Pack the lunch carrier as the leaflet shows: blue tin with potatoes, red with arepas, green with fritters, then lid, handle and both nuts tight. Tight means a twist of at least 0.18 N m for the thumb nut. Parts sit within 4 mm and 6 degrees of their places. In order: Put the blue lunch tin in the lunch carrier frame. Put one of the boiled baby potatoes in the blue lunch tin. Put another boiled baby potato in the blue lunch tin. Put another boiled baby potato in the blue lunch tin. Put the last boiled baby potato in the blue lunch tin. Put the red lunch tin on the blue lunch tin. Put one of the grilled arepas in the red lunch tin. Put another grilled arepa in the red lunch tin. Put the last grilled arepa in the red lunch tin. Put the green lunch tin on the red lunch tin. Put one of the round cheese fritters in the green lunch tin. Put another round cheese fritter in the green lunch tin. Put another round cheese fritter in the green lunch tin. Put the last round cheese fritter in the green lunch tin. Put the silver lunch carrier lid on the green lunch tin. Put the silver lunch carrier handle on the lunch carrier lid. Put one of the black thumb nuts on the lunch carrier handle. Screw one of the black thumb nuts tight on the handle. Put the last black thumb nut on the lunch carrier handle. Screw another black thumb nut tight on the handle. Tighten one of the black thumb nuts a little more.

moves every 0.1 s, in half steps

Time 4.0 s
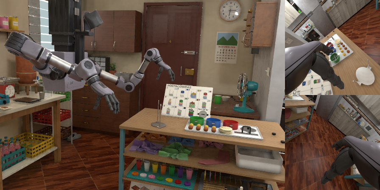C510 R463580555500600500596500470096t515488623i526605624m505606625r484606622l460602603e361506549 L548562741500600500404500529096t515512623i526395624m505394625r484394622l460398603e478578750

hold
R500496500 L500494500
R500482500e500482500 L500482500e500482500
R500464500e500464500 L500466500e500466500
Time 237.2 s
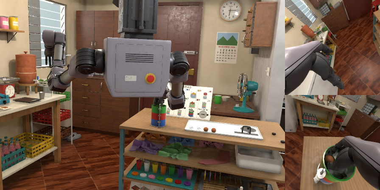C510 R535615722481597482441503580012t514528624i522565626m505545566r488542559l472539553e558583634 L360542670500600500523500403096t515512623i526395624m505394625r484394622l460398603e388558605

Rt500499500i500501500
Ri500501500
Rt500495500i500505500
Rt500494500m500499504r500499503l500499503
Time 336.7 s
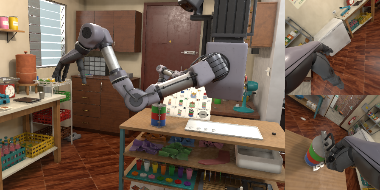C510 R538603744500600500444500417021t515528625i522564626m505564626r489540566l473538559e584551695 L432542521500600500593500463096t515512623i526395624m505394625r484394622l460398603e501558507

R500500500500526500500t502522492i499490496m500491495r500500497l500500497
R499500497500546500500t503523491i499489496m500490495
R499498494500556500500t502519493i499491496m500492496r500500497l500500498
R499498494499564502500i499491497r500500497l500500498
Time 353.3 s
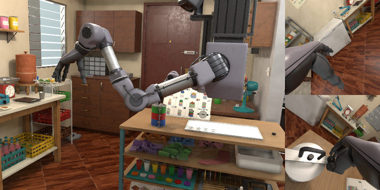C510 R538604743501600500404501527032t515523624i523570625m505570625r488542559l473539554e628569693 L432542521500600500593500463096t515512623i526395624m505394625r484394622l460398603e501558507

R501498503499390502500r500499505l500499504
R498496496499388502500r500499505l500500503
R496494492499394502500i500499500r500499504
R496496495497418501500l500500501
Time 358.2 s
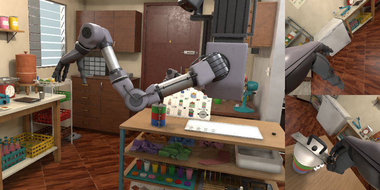C510 R538604744501600501402501478031t515524624i523570625m505570626r489541564l473538558e618567695 L432542521500600500593500463096t515512623i526395624m505394625r484394622l460398603e501558507

R497496493499408502500r500499502
R498498496498434499500
R503502502499452497500
R501502506499456497500
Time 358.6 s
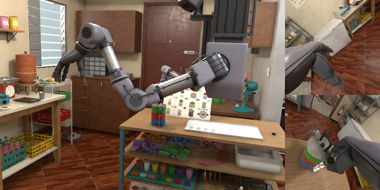C510 R538604743500600500427500432031t515524624i523570626m505570626r489540566l473538559e597561695 L432542521500600500593500463096t515512623i526395624m505394625r484394622l460398603e501558507

R500500507500456500500
R499498502500464500500
R501500498499480497500
R501500498
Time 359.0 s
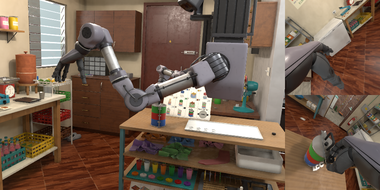C510 R538604744499600499445499416031t515524624i523570626m505570626r489540566l473538559e582548695 L432542521500600500593500463096t515512623i526395624m505394625r484394622l460398603e501558507

R500498500501498498500
R501500498
hold
hold
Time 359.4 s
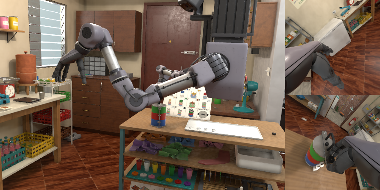C510 R538604744500600500446500416031t515524624i523570625m505570626r489540566l473538559e582548695 L432542521500600500593500463096t515512623i526395624m505394625r484394622l460398603e501558507

hold
hold
R500500500500502500500t500501500i500498500m500498500
Rt500505500i499495500m500494500
R500502500500502500500i499494500
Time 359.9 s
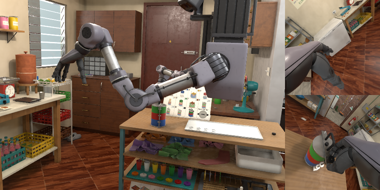C510 R538604744500600500445500416027t515525624i522568626m505568626r489540566l473538559e583549695 L432542521500600500593500463096t515512623i526395624m505394625r484394622l460398603e501558507

R499500502500504500500t500504500i499494500m500494500
R500500500t501500500i500497500m500498500
R500500500500506500500t501512497i500494498m500494497r500500499l500500499
R500500500500524500500t502524492i499489496m500489495r500500497l500500497
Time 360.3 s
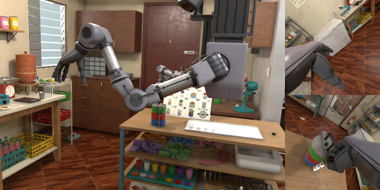C510 R538604744500600500443500418020t515528624i522564626m505563626r489540566l473538559e585551695 L432542521500600500593500463096t515512623i526395624m505394625r484394622l460398603e501558507

R499500497500544500500t503529489i499486495m500487494
R499498494500554500500t503526490r500500497l500500498
R499498494499558502500r500500497l500500498
R499498497499578502500t504525491i499488496l500500498
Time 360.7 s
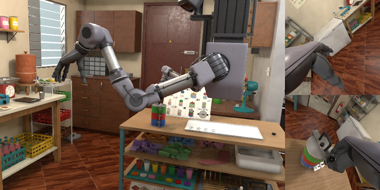C510 R538604743501600501418501443018t513530624i522562625m505563625r489540562l473538556e603564695 L432542521500600500593500463096t515512623i526395624m505394625r484394622l460398603e501558507

R498500499500600500500t504524491i499489496m500488495r500500497l500500498
R498500499499612502500t504522493i499490497l500501498
R497498501501612503500t504521493i499491497m500489496r500501497l500501498
R499498502501612503500t504520494l500501498
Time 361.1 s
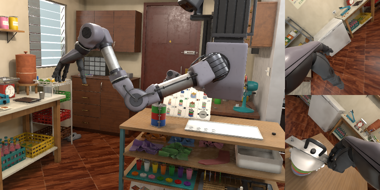C510 R538604743502600500401502514018t514530624i522562625m505563625r489540558l473538553e626568694 L432542521500600500593500463096t515512623i526395624m505394625r484394622l460398603e501558507

R499498502501614503500t504519494m500490496
R499498502503614502500t504518494i499491497r500501499l500501499
R499500502502614501500
R500500500502582501500r500501499l500501499
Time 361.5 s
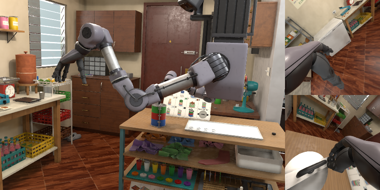C510 R538604743499600499443500582018t515530624i522563625m505563625r488541557l472539551e620581685 L432542521500600500593500464096t515512623i526395624m505394625r484394622l460398603e501558507

R500498500501534498500t503519494i499490497r500501499
hold
R500500500501502498500t503520493i499489496m500489495
Rt502515496i499492498m500491497r500501500
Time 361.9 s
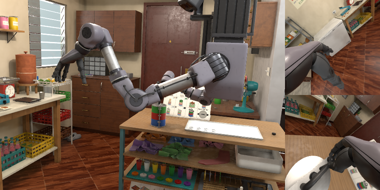C510 R538604743500600500456500590018t515530624i522563625m505563625r488542556l472540551e616584682 L432542521500600500593500463096t515512623i526395624m505394625r484394622l460398603e501558507

Rt502513496m500492497
Rt502512497i499493498m500493497
Rt501505499i500497499m500497499
R500500500500498500500t500501500i500500499m500500499r500499500
Rt500500499i500501500m500501500
R500500500500494500500
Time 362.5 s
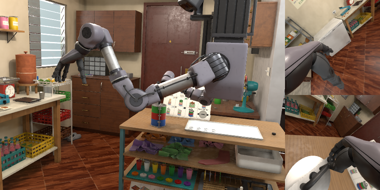C510 R538604743500600500455500589021t515528624i522565625m505565625r488543556l472540551e616584682 L432542521500600500593500463096t515512623i526395624m505394625r484394622l460398603e501558507

R502500501500460500500t500499500i500501500m500501500
R502498501500416500500t500498500i500502500m500502500
R503496502500394500500t500495501i500505500m500505500r500499502l500499502
R500496500499388502500t500496500r500499505l500499504
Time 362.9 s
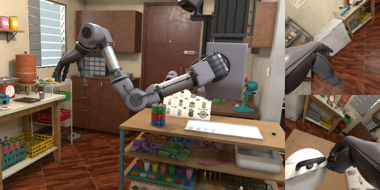C510 R538604744501600500418501557026t515526624i522568626m505568626r488542556l472540551e627574690 L432542521500600500593500463096t515512623i526395624m505394625r484394622l460398603e501558507

R500498500499390502500t500498500r500499505l501498505
R501498503499392502500r500499506l500498505
R499498502499388502500r500499505l500499504
R496496495499384502500r500499504l500500503
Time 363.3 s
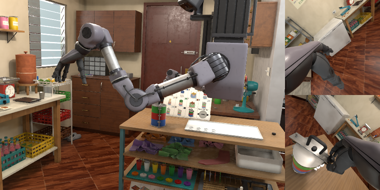C510 R539604744501600501401501483031t515524624i523570625m505570626r489540564l473537557e619567695 L432542521500600500593500463096t515512623i526395624m505394625r484394622l460398603e501558507

R496496492499400502500
R498498496497428501500m500499500r500500501l500500501
R502500501498450499500
R501500503501456498500
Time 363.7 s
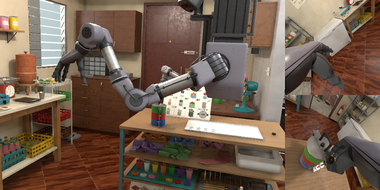C510 R538604743499600500426499433031t515524624i523570625m505570626r489540566l473538559e598561695 L432542521500600500593500463096t515512623i526395624m505394625r484394622l460398603e501558507

R501500506501458498500
R499500504499462497500
R500498500499476497500
hold
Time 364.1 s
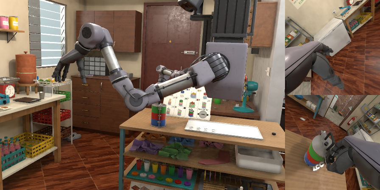C510 R538603744499600499445499416031t515524624i523570625m505569626r489540566l473538559e582548695 L432542521500600500593500463096t515512623i526395624m505394625r484394622l460398603e501558507

hold
hold
hold
Ri500499500m500499500
Rt500503501i500496500m500495500
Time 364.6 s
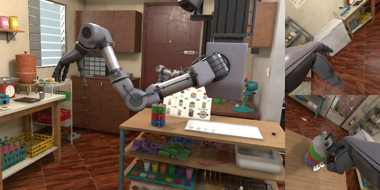C510 R538604744500600500446500416030t515524624i522569625m505569626r489540566l473538559e582547695 L432542521500600500593500463096t515512623i526395624m505394625r484394622l460398603e501558507

R500500500500502500500t500507501i499495500m500494500
Rt500505500i499494500m500494500
R500502500500504500500t500506500i499494500m500498500
R500500500t501506498i500497499m500497498
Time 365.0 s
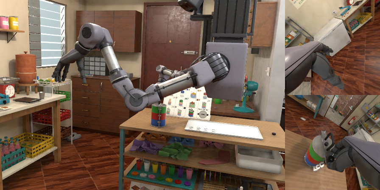C510 R538604744500600500444500417021t515529625i522565626m505564626r489540566l473538559e583549695 L432542521500600500593500463096t515512623i526395624m505394625r484394622l460398603e501558507

R501500498500506500500t502515496i500494498m500493497r500500498l500500498
R500500500500526500500t502521492i499490496m500489495r500500497
R499500497500546500500t502515496i500494498m500493498r500500497l500500497
R501500496500556500500t502516495i499492497m500493497r500500497
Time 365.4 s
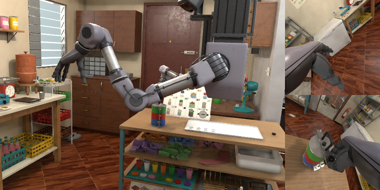C510 R538604744501600501427501432018t514530624i522564625m505563625r489540563l473538557e593559695 L432542521500600500593500463096t515512623i526395624m505394625r484394622l460398603e501558507

R499498494499560502500t503519493i499491497m500491496r500500497l500500498
R499500497499580502500t504521493i499490497m500490496r500500497l500500498
R498500499499602502500r500501497l500500498
R498498499501610503500t505522492r500501497l500501498
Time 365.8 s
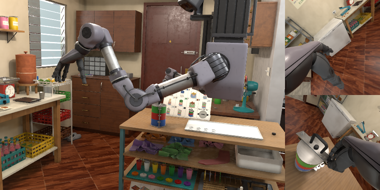C510 R538604744502600500401502486018t513530624i522564625m505563625r488541559l473538554e617567695 L432542521500600500593500463096t515512623i526395624m505394625r484394622l460398603e501558507

R498498499501612503500l500501498
R498498499501614503500r500501498l500501498
R498498499501614503500
R497500501502616501500
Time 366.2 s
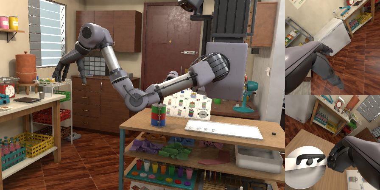C510 R538604744500600499422501563018t514531624i522565625m505563625r488542556l473539552e627573691 L432542521500600500593500463096t515512623i526395624m505394625r484394622l460398603e501558507

R497500501502612501500t504520493r500501499l500501499
R497498501502576501500
hold
hold
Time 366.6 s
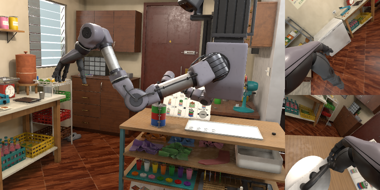C510 R538604744499600500456500590018t514531624i522564625m505563625r488543556l472540551e616584682 L432542521500600500593500463096t515512623i526395624m505394625r484394622l460398603e501558507

hold
Rt502511497i500494498m500494498
Rt500501500i500499500m500499500
R500500500500498500500t500499500i500501500m500501500
R500500500500488500500
R500500500500452500500i500501500m500501500
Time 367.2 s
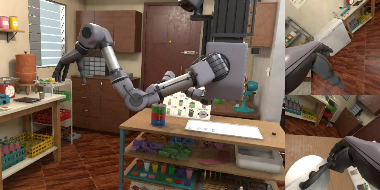C510 R538604743500600500449500586022t514528624i522566625m505565626r488543556l472540551e617583683 L432542521500600500593500463096t515512623i526395624m505394625r484394622l460398603e501558507

R500498500500412500500t500499500i500501500m500501500
R502498501500392500500t500496500i500504500m500504500
R502496501500386500500t500495500m500505500r500498504l500499504
R501498503499392502500r500499505l501498505
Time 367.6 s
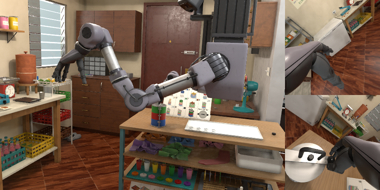C510 R538604743501600500404501527030t514524624i522569625m505570626r488541558l473539553e628571692 L432542521500600500593500463096t515512623i526395624m505394625r484394622l460398603e501558507

R502498504499388502500m500501500r500500506l501498505
R500498500499388502500r500499506l500499504
R497496493499386502500l500500503
R496496492499408502500r500499503l500500502
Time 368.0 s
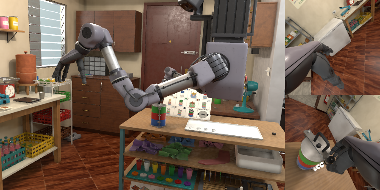C510 R538604743499600501413500451031t515523624i523570625m505570626r489540565l473537558e612566696 L432542521500600500593500463096t515512623i526395624m505394625r484394622l460398603e501558507

R498498496498434499500
R501502503499452497500t500501500r500500501l500500501
R501502506499458497500
R501500506501458498500
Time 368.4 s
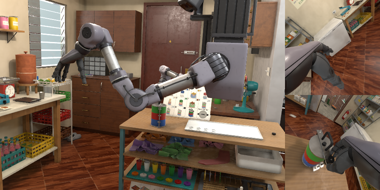C510 R538604744499600500435499424031t515524624i523570625m505570626r489540566l473537560e593558695 L432542521500600500593500463096t515512623i526395624m505394625r484394622l460398603e501558507

R502500501501462498500
R501500498499478497500
hold
hold
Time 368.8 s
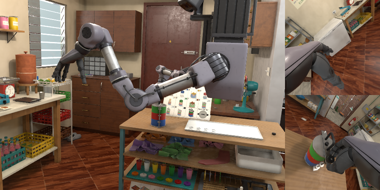C510 R538604744500600500446500416030t515524624i523570625m505570626r489540566l473537560e582547695 L432542521500600500593500463096t515512623i526395624m505394625r484394622l460398603e501558507

hold
Rt500502500i500497500m500496500
R500500500500502500500t500504500i500495500m500494500
R500500500500504500500t500504500m500494500
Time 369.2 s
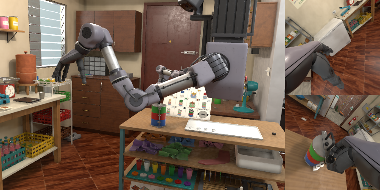C510 R538604744500600500445500417024t515527624i522566625m505565626r489540566l473537560e582548695 L432542521500600500593500463096t515512623i526395624m505394625r484394622l460398603e501558507

Rt500504500i500495500m500494500
R500500500500502500500t500504500i500495500
R502500501500506500500t501506499i500497499m500496498
R501502503500526500500t502518494i499492497m500491495r500500498l500500498
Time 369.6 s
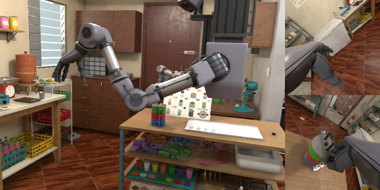C510 R538604744500600500441500419020t515529624i522564626m505563626r489540566l473537560e584551695 L432542521500600500593500463096t515512623i526395624m505394625r484394622l460398603e501558507

R502502501500544500500t503527489i499487495m500487493r500500497
R503500499500552500500t503523492i499487496m500489495r500500497l500500497
R501498498499546502500t503522492r500500497
R501498498499526502500r500500497l500500498
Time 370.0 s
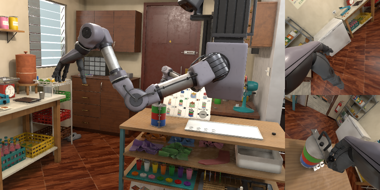C510 R538604744500600500418500442017t514530624i522564625m505562625r489540562l473537556e601563695 L432542521500600500593500463096t515512623i526395624m505394625r484394622l460398603e501558507

Rt504521492i499489496r500500497l500500498
Rt504520493r500501497l500500498
Rm500490495r500501497l500500498
Rt502512496i500494498m500494497r500500499
Rt500502500i500499500m500499500r500499501l500500501
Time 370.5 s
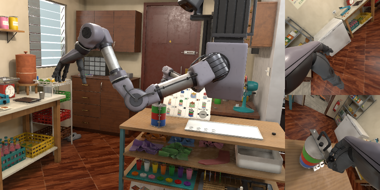C510 R538604744500600500418500443018t514530624i522564625m505562625r488541558l473537554e603563695 L432542521500600500593500463096t515512623i526395624m505394625r484394622l460398603e501558507

R500498500500502500500t500499500i500501500m500501500r500499502
hold
Ri500501500m500501500
R500500500t501500500i500501500m500501500
Rt500497500i500504500m500504500
Rt501495500i500504500m500506500r500500503l500500502
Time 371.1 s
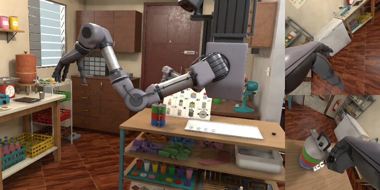C510 R538604744500600500417500444024t514527624i522567625m505565625r489540560l473538555e603563696 L432542521500600500593500463096t515512623i526395624m505394625r484394622l460398603e501558507

Rr500500504l500500503
Rt501498500m500502500r500500505l500500503
R500492500t501500500l500500502
R500474500r500500502
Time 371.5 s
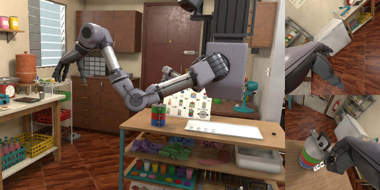C510 R538603744500600500417500444031t515523624i523570625m505570625r489540565l473537558e603563696 L432542521500600500593500463096t515512623i526395624m505394625r484394622l460398603e501558507

R500454500l500500501
R500442500
R500440500
R500452500
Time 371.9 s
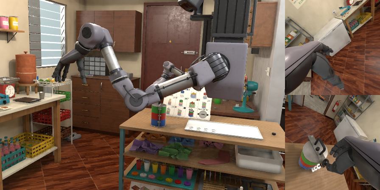C510 R538592744500600500417500444031t515523624i523570625m505570625r489540566l473537559e604560697 L432542521500600500593500463096t515512623i526395624m505394625r484394622l460398603e501558507

R500470500
R500488500
R500496500
hold
